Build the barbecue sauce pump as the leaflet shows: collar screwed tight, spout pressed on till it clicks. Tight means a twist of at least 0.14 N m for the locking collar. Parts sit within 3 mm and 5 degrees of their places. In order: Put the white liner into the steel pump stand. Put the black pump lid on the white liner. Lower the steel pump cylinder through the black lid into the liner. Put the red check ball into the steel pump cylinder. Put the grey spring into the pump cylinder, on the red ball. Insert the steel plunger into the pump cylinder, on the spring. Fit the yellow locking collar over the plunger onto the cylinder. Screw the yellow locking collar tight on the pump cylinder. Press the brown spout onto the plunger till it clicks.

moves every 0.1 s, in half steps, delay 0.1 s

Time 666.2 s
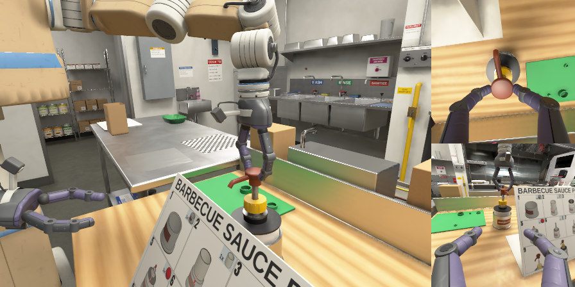C516 R439558354596520521522500402075t500454646i500545646e318529345 L517549372501600500458501591034t500524645i500473647e476468404

L493490505t500516500i500485499e489480472
L494480507501500502500t500521501i500482500e479466452
Re504500499 L501472514500500500500t500514501i500488500e478472455
Re506494498 L512476519499500496500t500504500i500496500e493488488
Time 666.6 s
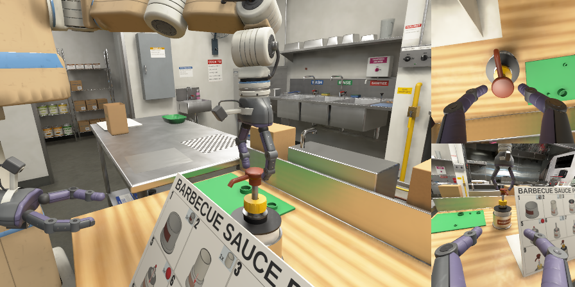C516 R439558354596520521522500402075t500454646i500545646e317529345 L518548373500600500458500591062t500539646i500461646e474465399

L520484524500498494500t500499500e514502529
L516498530501498497500e520510539
Re504502499 L516498530e509506516
Re504500499 L518494536503498501500e507498512
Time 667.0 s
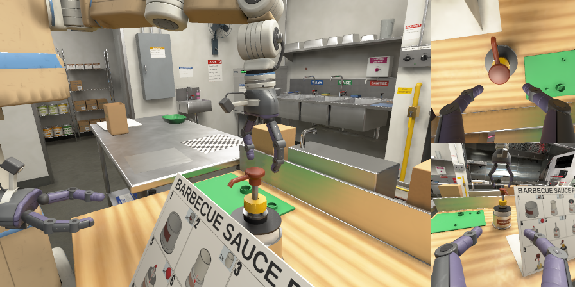C516 R439558354596520521522500402075t500454646i500545646e317529345 L522546377503600500458502591070t500543646i500456646e475463401

L527484556503498501500e521486541
Re506496498 L527482580e534478575
L507476583e541472613
L485468575501502504500e537458632
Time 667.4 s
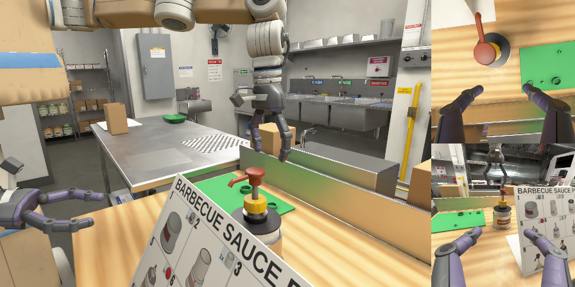C516 R439558354596520521522500402075t500454646i500545646e317528345 L528544389504600500457502590070t500543646i500457646e479462410

L441478584504504516500e529454637
L425488588e516466621
L456482552e504480569
L483486517
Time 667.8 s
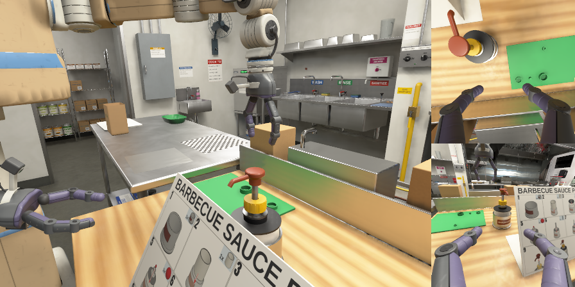C516 R439558354596520521522500402075t500454646i500545646e317528345 L524538403502600500458501591070t500543646i500457646e484455435

hold
hold
hold
hold
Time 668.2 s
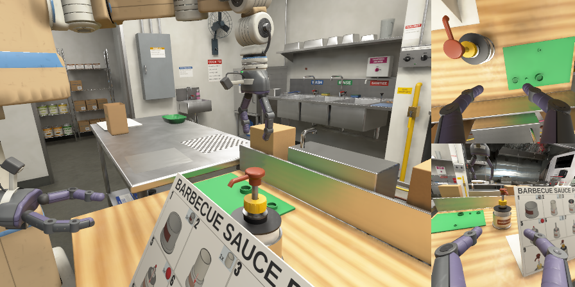C516 R439558354596520521522500402075t500454646i500545646e318528345 L523537404501600500458501591070t500543646i500457646e484454439

hold
hold
hold
hold
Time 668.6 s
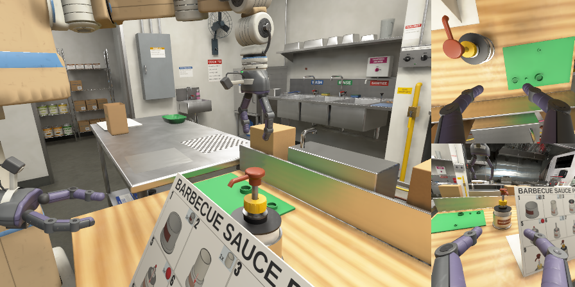C516 R439558354596520521522500402075t500454646i500545646e317528345 L523537405501600500458501591070t500543646i500457646e484454439

hold
hold
hold
hold
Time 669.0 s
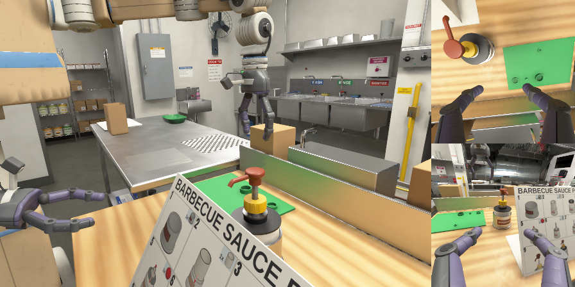C516 R439558354596520521522500402075t500454646i500545646e317528345 L523537405501600500458501591070t500543646i500457646e484454439

hold
hold
hold
hold
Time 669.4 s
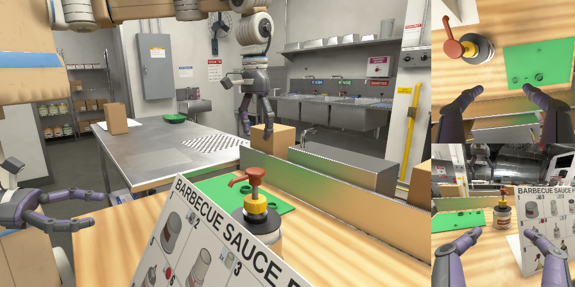C516 R439558354596520521522500402075t500454646i500545646e317528345 L523537405501600500458501591070t500543646i500457646e484454439

done
